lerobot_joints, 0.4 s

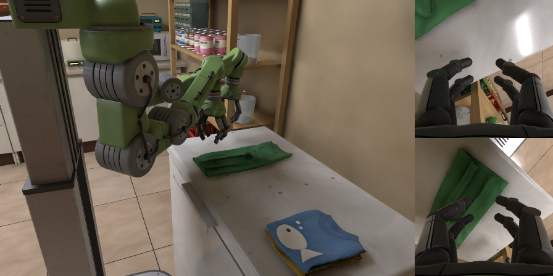R joints -47 -4 82 38 113 156 29, 388 133 108, 0 0 -100, -66 75 0, 40, tips 19 -28 147, 18 28 146, -18 28 146, -18 -28 147. L joints 12 0 86 27 100 165 70, 507 305 110, -13 5 -99, -92 36 13, 40, tips 18 28 147, 18 -28 147, -18 -27 147, -18 28 147. Torso joints 690. Base. Camera 71 -818 560, 27 87 -42, 96 -29 1
{"right_j1.pos": -47.3, "right_j2.pos": -4.3, "right_j3.pos": 82.4, "right_j4.pos": 37.8, "right_j5.pos": 112.6, "right_j6.pos": 156.2, "right_j7.pos": 28.7, "right_grip.pos": 32, "right_thumb_x.pos": 18.8, "right_thumb_y.pos": -27.9, "right_thumb_z.pos": 146.6, "right_index_x.pos": 18.4, "right_index_y.pos": 28.2, "right_index_z.pos": 146.4, "right_middle_x.pos": -18.4, "right_middle_y.pos": 27.9, "right_middle_z.pos": 146.5, "right_ring_x.pos": -18.4, "right_ring_y.pos": -28.1, "right_ring_z.pos": 146.7, "left_j1.pos": 11.7, "left_j2.pos": -0.5, "left_j3.pos": 85.7, "left_j4.pos": 26.8, "left_j5.pos": 100.0, "left_j6.pos": 165.1, "left_j7.pos": 69.7, "left_grip.pos": 32, "left_thumb_x.pos": 18.3, "left_thumb_y.pos": 27.7, "left_thumb_z.pos": 146.8, "left_index_x.pos": 18.4, "left_index_y.pos": -28.2, "left_index_z.pos": 146.5, "left_middle_x.pos": -18.4, "left_middle_y.pos": -27.5, "left_middle_z.pos": 147.0, "left_ring_x.pos": -18.4, "left_ring_y.pos": 27.9, "left_ring_z.pos": 146.9, "t1.pos": 689.5, "forward.pos": 0.0, "left.pos": 0.0, "turn_left.pos": 0.0}

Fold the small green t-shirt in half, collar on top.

{"right_j1.pos": -47.3, "right_j2.pos": -4.2, "right_j3.pos": 82.4, "right_j4.pos": 37.8, "right_j5.pos": 112.6, "right_j6.pos": 156.2, "right_j7.pos": 28.7, "right_grip.pos": 32, "right_thumb_x.pos": 18.8, "right_thumb_y.pos": -28.1, "right_thumb_z.pos": 146.7, "right_index_x.pos": 18.4, "right_index_y.pos": 28.3, "right_index_z.pos": 146.4, "right_middle_x.pos": -18.4, "right_middle_y.pos": 28.4, "right_middle_z.pos": 146.5, "right_ring_x.pos": -18.4, "right_ring_y.pos": -27.6, "right_ring_z.pos": 146.7, "left_j1.pos": 11.7, "left_j2.pos": -0.5, "left_j3.pos": 85.7, "left_j4.pos": 26.8, "left_j5.pos": 100.0, "left_j6.pos": 165.1, "left_j7.pos": 69.7, "left_grip.pos": 31, "left_thumb_x.pos": 18.3, "left_thumb_y.pos": 27.8, "left_thumb_z.pos": 146.8, "left_index_x.pos": 18.4, "left_index_y.pos": -27.6, "left_index_z.pos": 146.9, "left_middle_x.pos": -18.4, "left_middle_y.pos": -27.8, "left_middle_z.pos": 147.1, "left_ring_x.pos": -18.4, "left_ring_y.pos": 28.0, "left_ring_z.pos": 146.9, "t1.pos": 689.5, "forward.pos": 6.5, "left.pos": -12.3, "turn_left.pos": 2.3}
